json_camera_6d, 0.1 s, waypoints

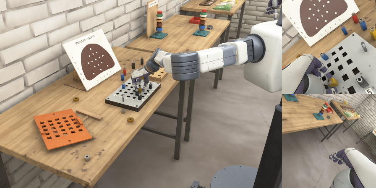R 770 -468 1649, -1 87 49, 2 -49 87, 96, tips 15 -12 123, 21 106 124, 4 106 125, -13 107 122, -28 104 102. L -6 -30 1432, -2 86 51, 91 24 -35, 13, tips 15 -27 124, 15 -66 126, 7 -44 65, -10 -41 59, -22 -40 53. Base. Camera 726, 0 -87 -49
{"right": {"position": [0.770, -0.468, 1.649], "rotation": [-1.000, -0.015, 0.016, 0.022, -0.493, 0.870], "gripper": 0.096, "thumb": [0.015, -0.012, 0.123], "index": [0.021, 0.106, 0.124], "middle": [0.004, 0.106, 0.125], "ring": [-0.013, 0.107, 0.122], "little": [-0.028, 0.104, 0.102]}, "left": {"position": [-0.006, -0.030, 1.432], "rotation": [0.424, -0.453, 0.784, 0.905, 0.236, -0.354], "gripper": 0.013, "thumb": [0.015, -0.027, 0.124], "index": [0.015, -0.066, 0.126], "middle": [0.007, -0.044, 0.065], "ring": [-0.010, -0.041, 0.059], "little": [-0.022, -0.040, 0.053]}, "base": [0.000, 0.000, 0.000]}

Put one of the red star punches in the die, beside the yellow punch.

{"right": {"position": [0.770, -0.468, 1.648], "rotation": [-1.000, -0.015, 0.016, 0.022, -0.493, 0.870], "gripper": 0.096, "thumb": [0.015, -0.012, 0.123], "index": [0.021, 0.106, 0.124], "middle": [0.004, 0.106, 0.125], "ring": [-0.013, 0.107, 0.122], "little": [-0.028, 0.104, 0.102]}, "left": {"position": [-0.006, -0.029, 1.432], "rotation": [0.428, -0.451, 0.783, 0.903, 0.233, -0.360], "gripper": 0.014, "thumb": [0.015, -0.027, 0.124], "index": [0.015, -0.067, 0.126], "middle": [0.006, -0.044, 0.069], "ring": [-0.010, -0.040, 0.065], "little": [-0.021, -0.040, 0.056]}, "base": [0.000, 0.000, -0.001]}
